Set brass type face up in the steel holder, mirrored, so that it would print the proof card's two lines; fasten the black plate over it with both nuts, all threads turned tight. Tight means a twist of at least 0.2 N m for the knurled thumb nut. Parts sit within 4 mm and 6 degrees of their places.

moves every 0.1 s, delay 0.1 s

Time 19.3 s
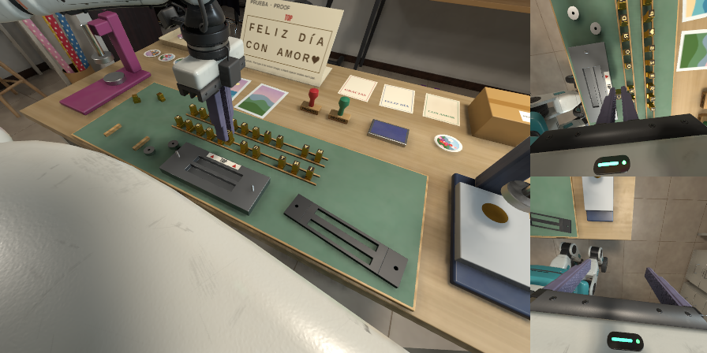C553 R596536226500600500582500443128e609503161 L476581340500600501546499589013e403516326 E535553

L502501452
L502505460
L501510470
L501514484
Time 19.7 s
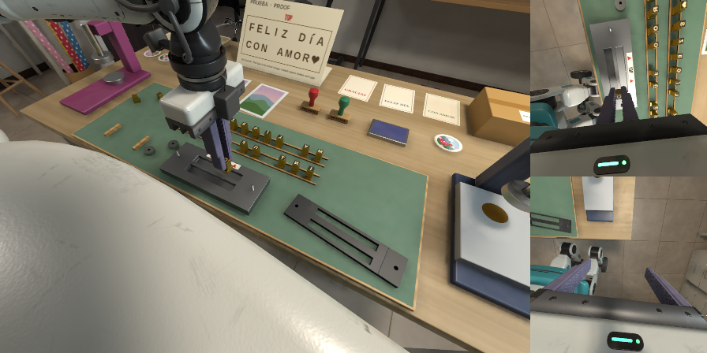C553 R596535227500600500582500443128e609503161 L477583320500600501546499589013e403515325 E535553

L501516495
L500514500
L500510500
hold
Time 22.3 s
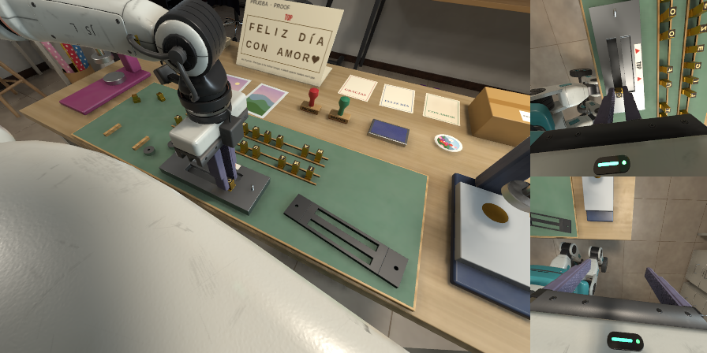C553 R596535226500600500582500443128e609503161 L478589318501600500546499589019e403516326 E535553

L492488529e491503494
L489494540
L488498547
L487500549500500501500
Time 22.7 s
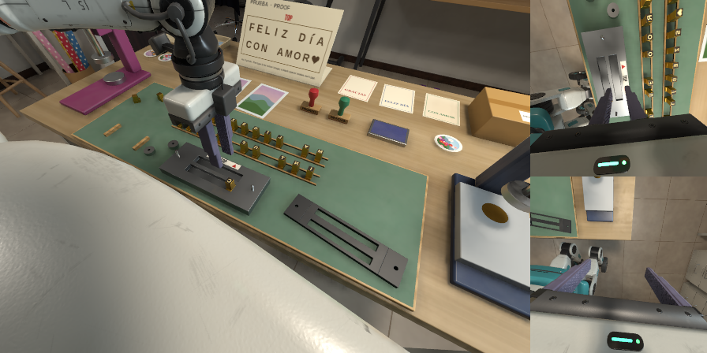C553 R596536226500600500582500443128e609503161 L474585334501600500546500589030e399518323 E535553

L488500548
L489501543
L490504536
L494507525
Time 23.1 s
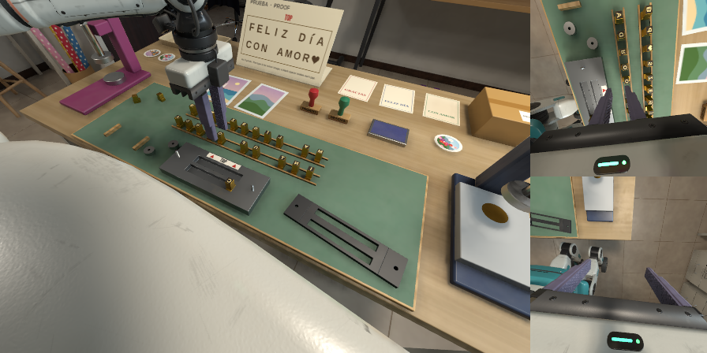C553 R596536226500600500582500443128e609503161 L469586353500600499546501589030e400520324 E535553

L497508515
L498506507
hold
hold
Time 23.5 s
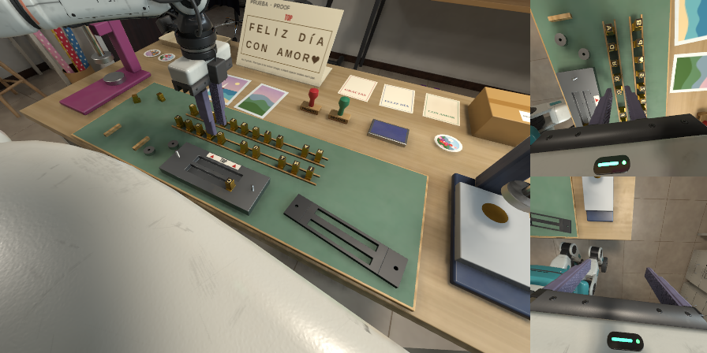C553 R596536226500600500582500443128e609503161 L468588357500600500546500589030e400520325 E535553

hold
L501507500
L500515500
L499517500
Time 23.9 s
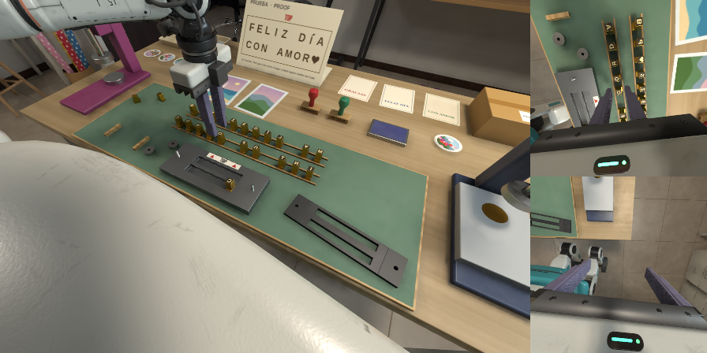C553 R596536226500600500582500443128e609503161 L468591357500600500546500589030e400521325 E535553

L500514500
L500509499
hold
hold
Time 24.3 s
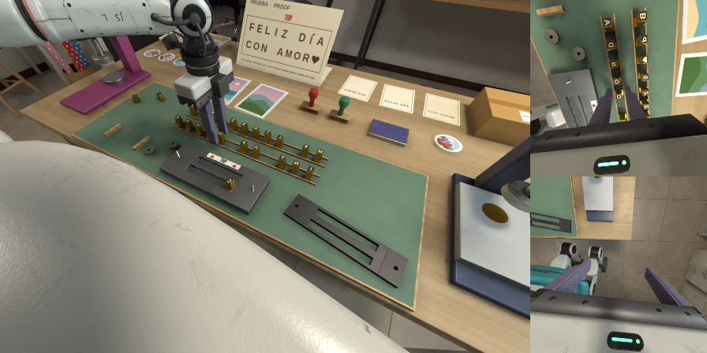C553 R596536226500600500582500443128e609503161 L468596357500600500546500589030e400522325 E535553

L500500500500500500477
hold
hold
hold
hold
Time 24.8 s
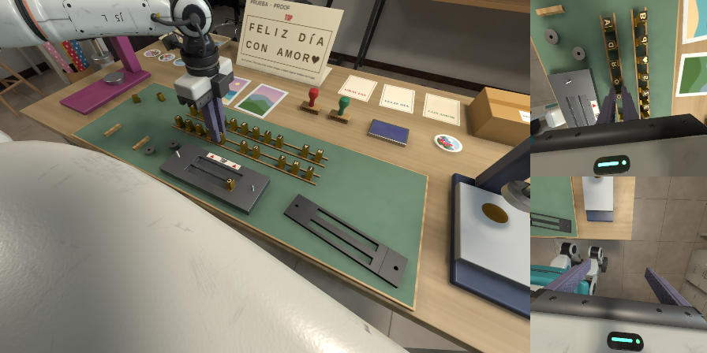C553 R596536226500600500582500443128e609503161 L468596357500600500546500589014e400522325 E535553

hold
L500499500
L500493500
L500486501e500495499
L500479500e499492498
L500475498e501492499
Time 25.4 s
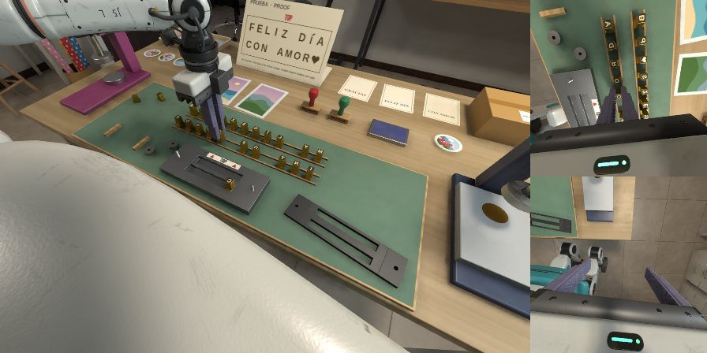C553 R596535226500600500582500443128e609503161 L468592357500600500546500589013e400520324 E535553

L502475491
L504479481
L505487469
L506494460
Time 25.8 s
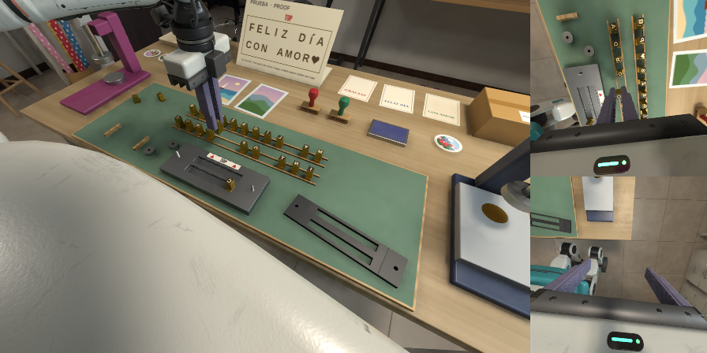C553 R596536226500600500582500443128e609503161 L469582351500600500546500589013e399519323 E535553

L508498457
L508500456
L507501458
L506502462
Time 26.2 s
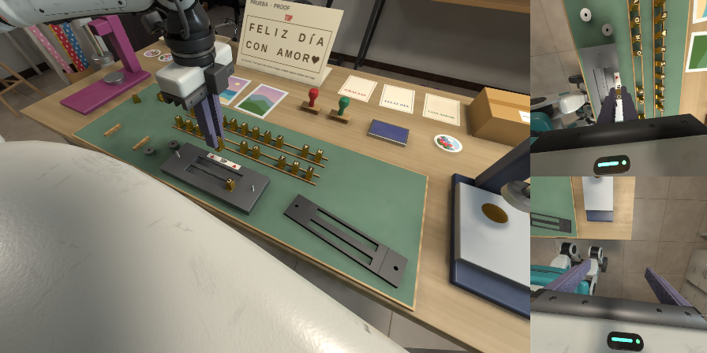C553 R596536226500600500582500443128e609503161 L472581332500600501546499589013e398519323 E535553

L506505469e503493501
L504509477
L502513488
L501516497
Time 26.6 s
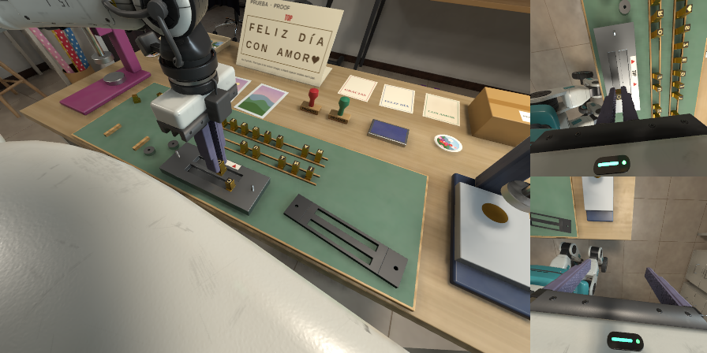C553 R596536226500600500582500443128e609503161 L474584320500600500546500589013e400517323 E535553

L500514500
L500510500
hold
hold
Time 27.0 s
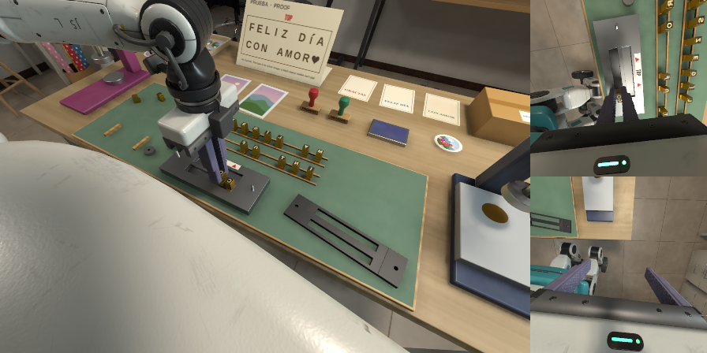C553 R596536226500600500582500443128e609503161 L474590320500600500546500589013e400519324 E535553

hold
L500502499
L500505499
L501504500
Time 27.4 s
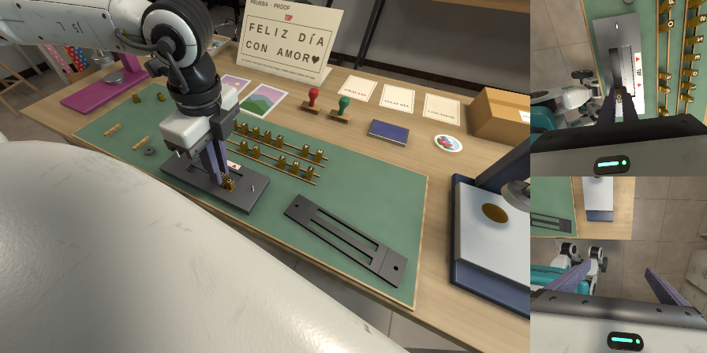C553 R596536226500600500582500443128e609503161 L475590320500600500547500589013e400519324 E535553

L502502502
L501503501
L501505500
L502505499
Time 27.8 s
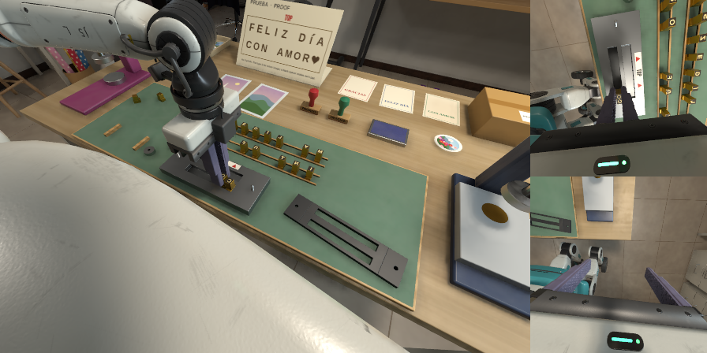C553 R596536226500600500582500443128e609503161 L475592320500600500546500589013e400519324 E535553

L502503499
L501502499
hold
hold
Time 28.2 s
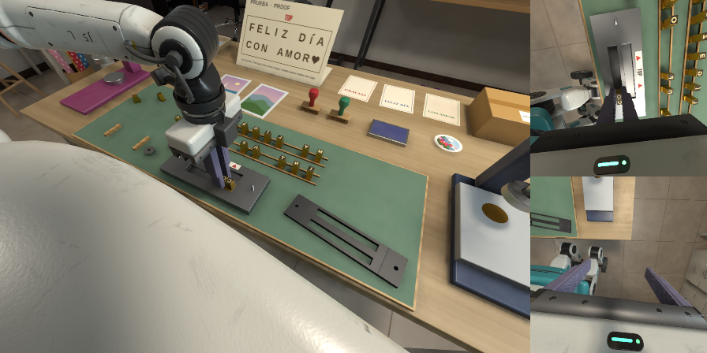C553 R596536226500600500582500443128e609503161 L475593320500600500546500589013e401519325 E535553

hold
L501500499500500499510
L501500499500500499506
hold
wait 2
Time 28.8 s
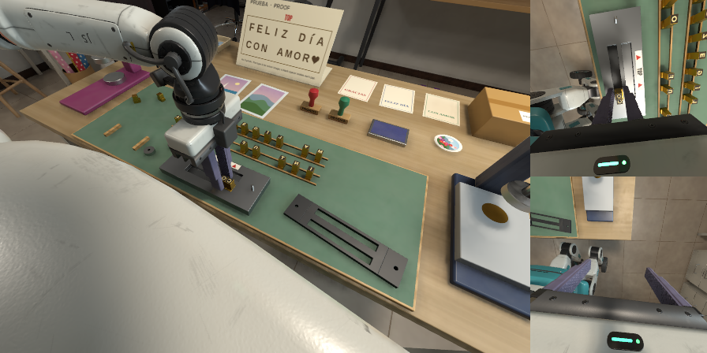C553 R596536226500600500582500443128e609503161 L476593319500600500546499589023e401519325 E535553

hold
L500495500
L500485500
L508480503500500500511
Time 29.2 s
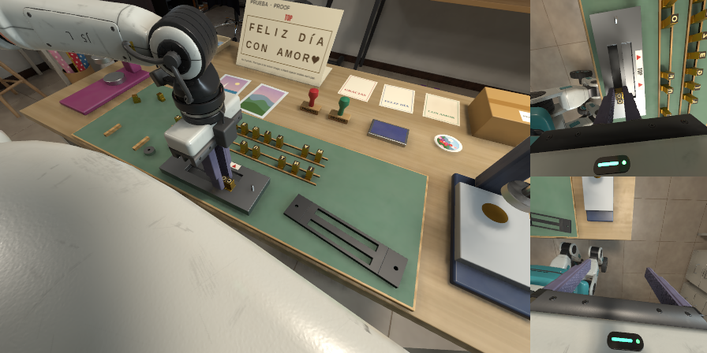C553 R596536226500600500582500443128e609503161 L475591319500600500546500589019e400519324 E535553

L522484507
L535491511e537476516
L544496514e546476517
L548499516e550480515
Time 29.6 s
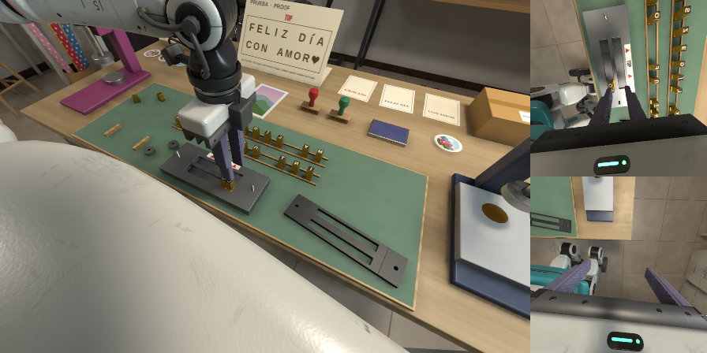C553 R596536226500600500582500443128e609503161 L484586322500600500547500589030e410512329 E535553

L549500516
L546501515
L541502513
L531505510
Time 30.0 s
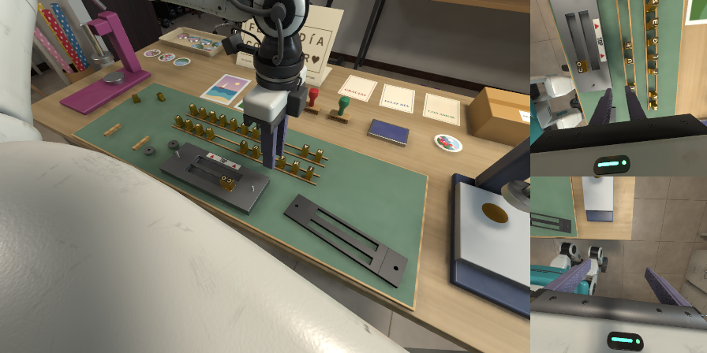C553 R596536226500600500582500443128e609503161 L505585329499600500546500589030e431506335 E535553

L519508506
L510508504
hold
hold
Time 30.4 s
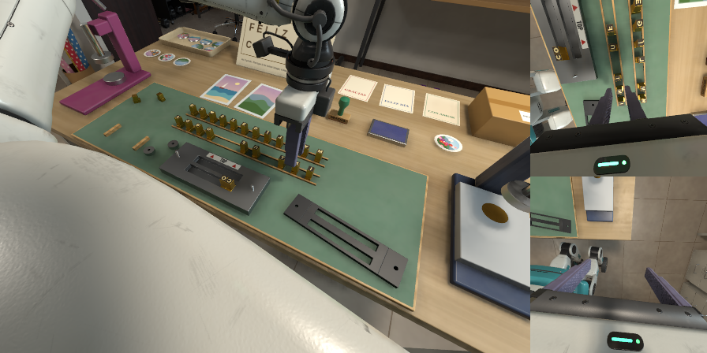C553 R596535226500600500582500443128e609503161 L515588332500600500546500589030e441507336 E535553

hold
hold
L500508500
L499515500
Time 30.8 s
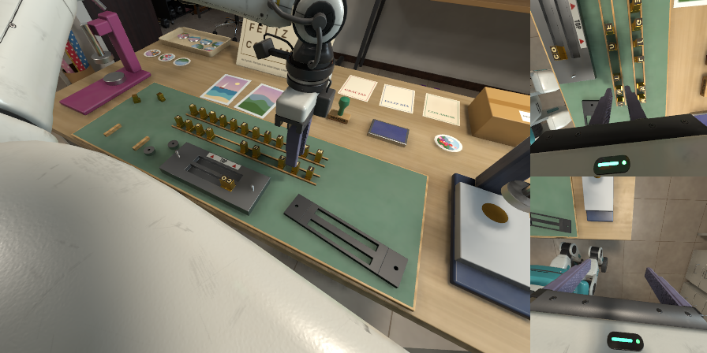C553 R596535226500600500582500443128e609503161 L515589332500600500546500589030e441507336 E535553

L499517500
L499515500
L500509500
hold
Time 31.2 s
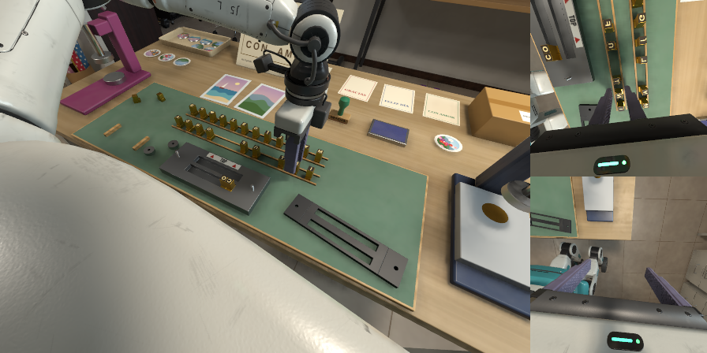C553 R596536226500600500582500443128e609503161 L514596332500600500547500589030e441510337 E535553

hold
L500500500500500500478
hold
hold
hold
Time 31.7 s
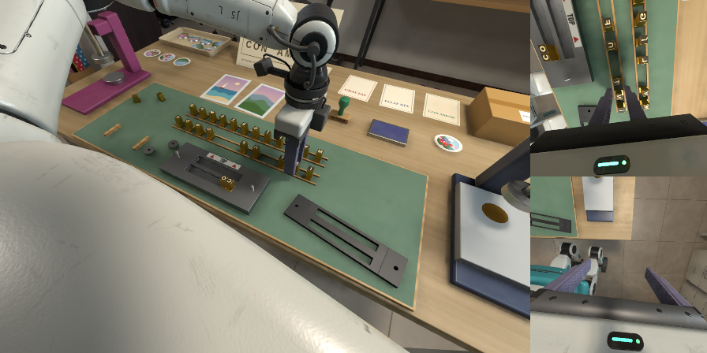C553 R596536226500600500582500443128e609503161 L514596332500600500546500589014e441510337 E535553

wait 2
L500498500500500500495
L500493500
L500487500
L500479500e498489496
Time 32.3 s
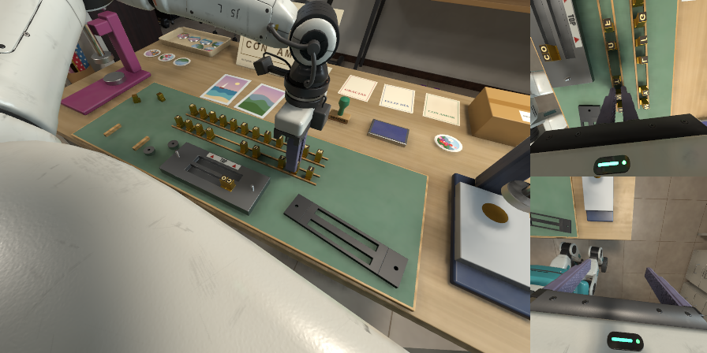C553 R596536226500600500582500443128e609503161 L514594332500600500547500589013e441509337 E535553

L498474500e496487495
L488475497e486490495
L476479494e474495495
L463487491e463499493
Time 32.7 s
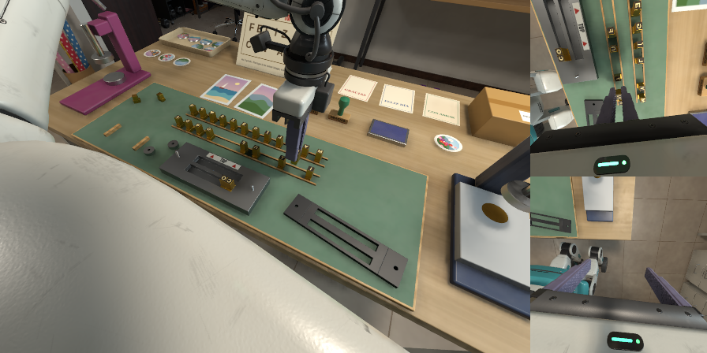C553 R596536226500600500582500443128e609503161 L511583331500600501546499589013e434504335 E535553

L455495489
L451499488
L451500488499500501500
L452501488
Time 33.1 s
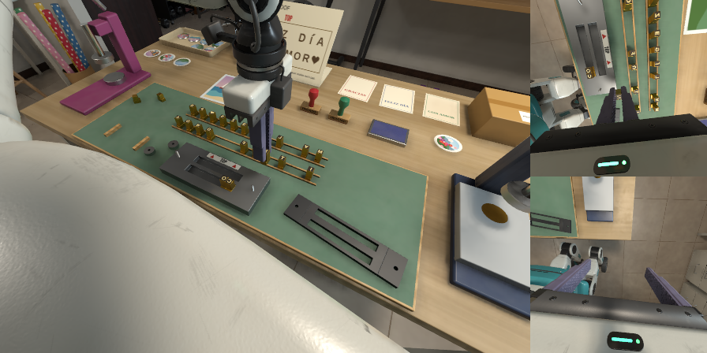C553 R599543226500600500582500443128e611511161 L494588326501600501547499588013e415517329 E535553

L454502489
L463505491
L473509494
L485514497
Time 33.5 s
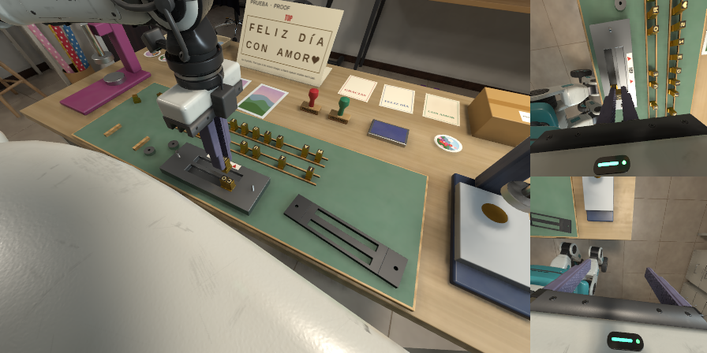C553 R598543226500600500582500443128e611511161 L476590322501600500547499588013e399527322 E535553

L495517499
L499514500
L500509500
L500505500
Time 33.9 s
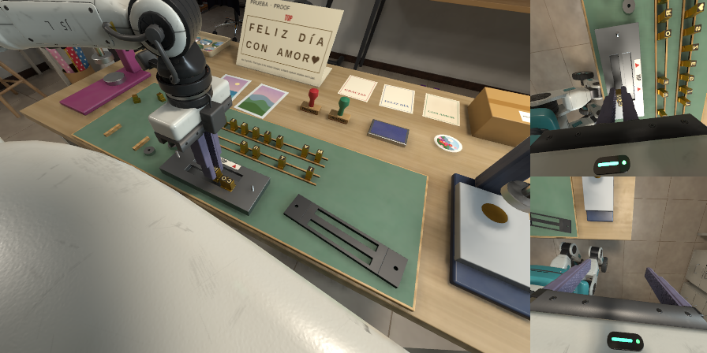C553 R596536226500600500582500443128e609503161 L471589322500600500547500588013e396522322 E535553

hold
hold
hold
L500502499
L500504498
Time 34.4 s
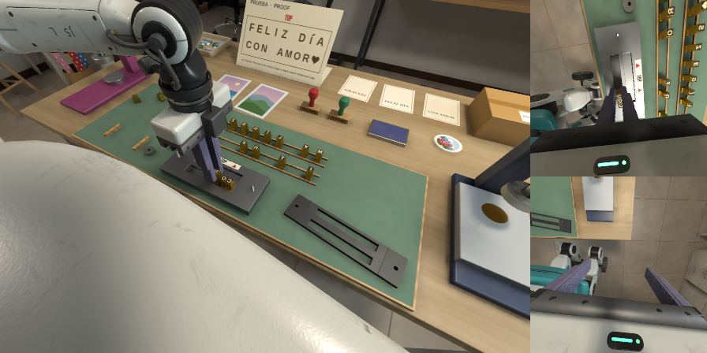C553 R599543226500600500582500443128e611510161 L474597321500600500547500588013e398529321 E535553

L501504500
L502502503
L501504502
L500505499
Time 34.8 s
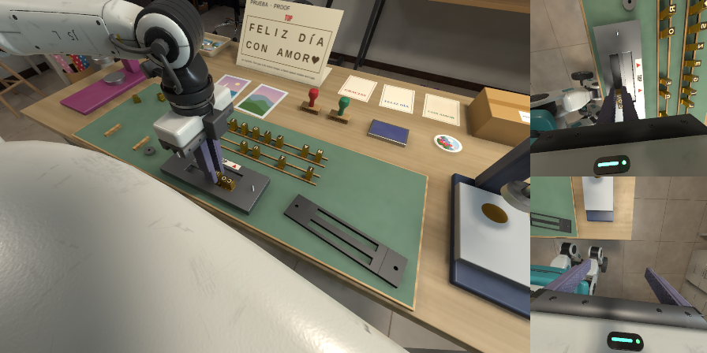C553 R599543226500600500582500443128e611510161 L474598321500600500547500588013e399529322 E535553

L501505499
L502503498
L502502499e503495501
hold
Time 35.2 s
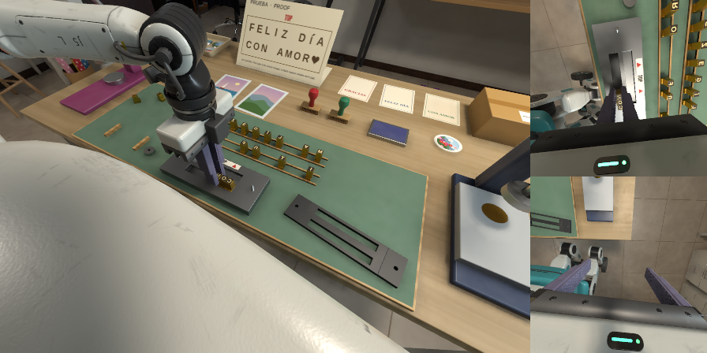C553 R596536226500600500582500443128e609503161 L472593321500600500546500589013e397522323 E535553

hold
hold
L500500500500500500500
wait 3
L500500500500500500510
L500500500500500500506
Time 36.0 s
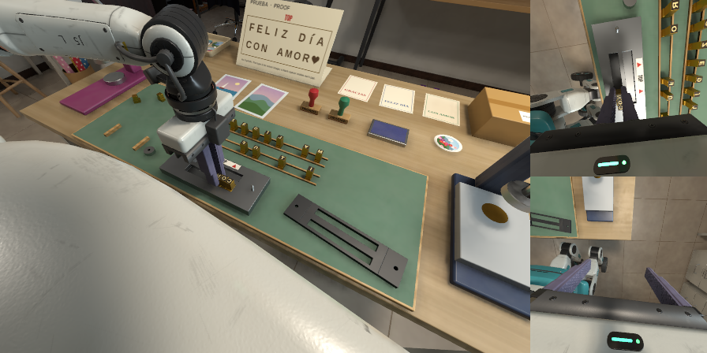C553 R596536226500600500582500443128e609503161 L472593321500600500547500589013e397521323 E535553

hold
hold
L500496500
L501487499
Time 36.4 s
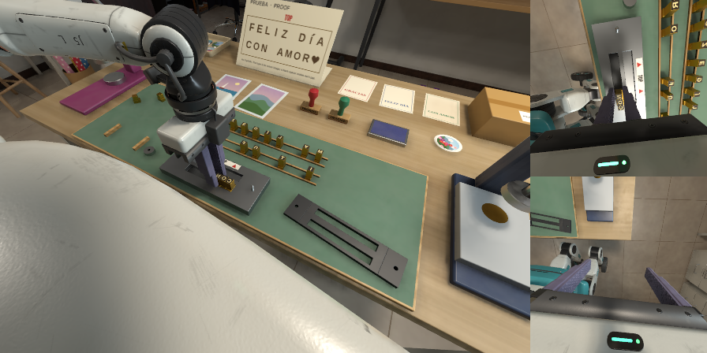C553 R596536226500600500582500443128e609503161 L472593321500600500547500589019e397521323 E535553

L497481503500501499511
L487483514500503499500
L476489526500504500500
L469495534500506501500
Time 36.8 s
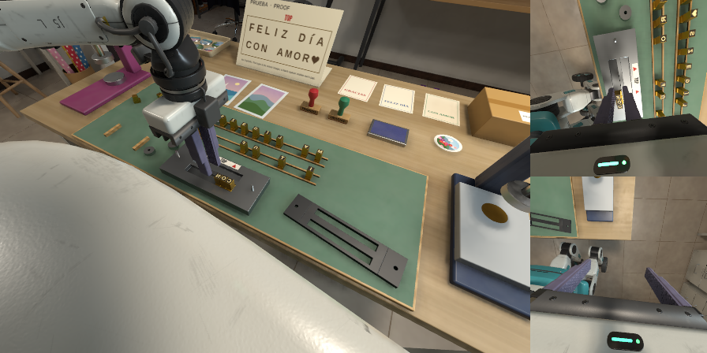C553 R596536226500600500582500443128e609503161 L468586325501600500549499587029e394522320 E535553

L465499538500508501500
L464500539500509501500
L464500540500510501500
L464501540501510501500
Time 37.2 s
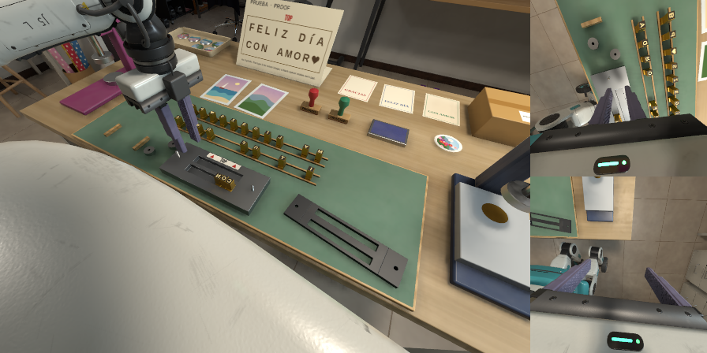C553 R596536226500600500582500443128e609503161 L451585344501600499561500579030e385532311 E535553

L463501539501511501500
L463500540501512501500
L464500540501512501500
L464501540501511501500
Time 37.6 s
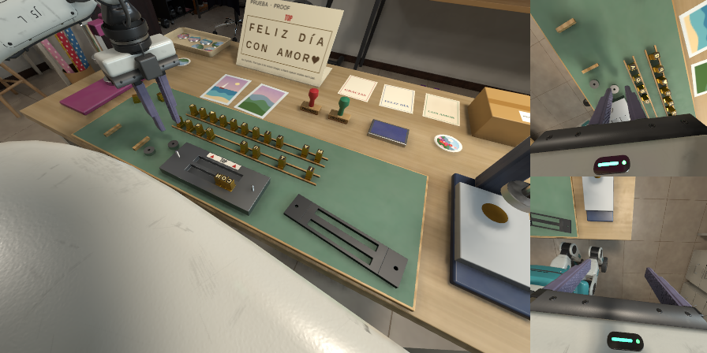C553 R596536226500600500582500443128e609503161 L435585361501600499573500568030e383534309 E535553

L464500541501511501500
L464500540501512501500
L464500540501512501500
L464500541501511501500
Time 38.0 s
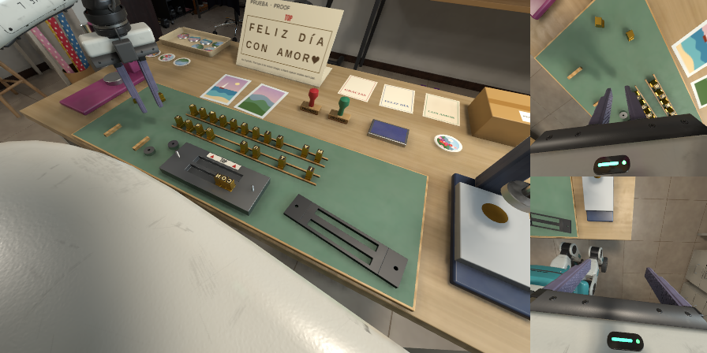C553 R596536226500600500582500443128e609503161 L419585377501600499584500554030e386532312 E535553

Re500500500 L465500541501510501500e515484516
L465500540502509501500e519481520
L465499539502508501500
L469502535501506501500
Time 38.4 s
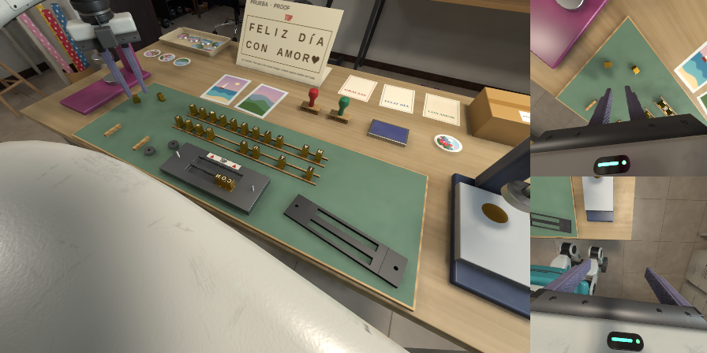C553 R596536226500600500582500443128e609503161 L406585392501600499590499544030e391526318 E535553

L476504529501505502500
L485507520502503502500
L491508512502502501500
hold
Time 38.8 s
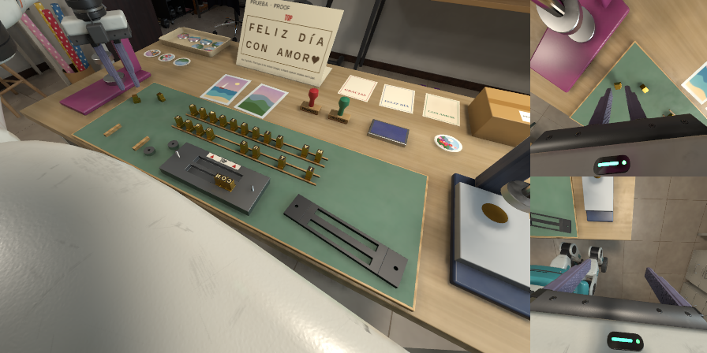C553 R596536226500600500582500443128e609503161 L396588402501600500593499538030e404523328 E535553

hold
L500500501
hold
L500504501
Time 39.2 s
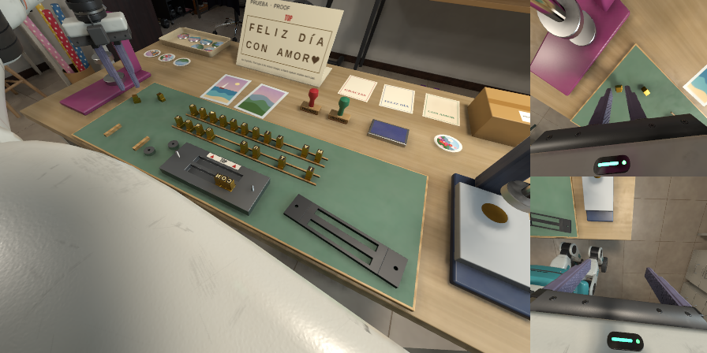C553 R596536226500600500582500443128e609503161 L396588403500600500593500537030e405523328 E535553

L500512501500501500500
L500518500
L499519500
L500514500
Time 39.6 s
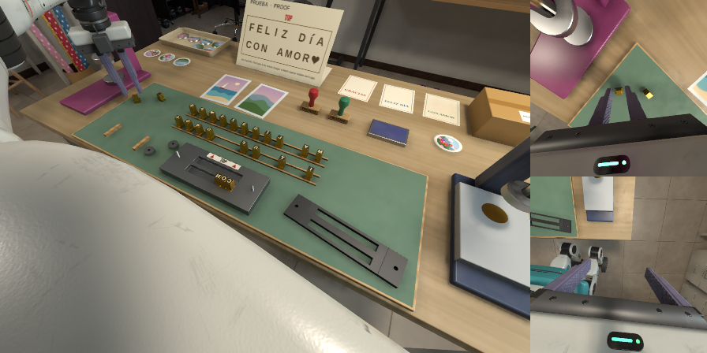C553 R596536226500600500582500443128e609503161 L396594403500600500593500536030e405525328 E535553

L501507501
hold
L500500500
L500500499500500500477
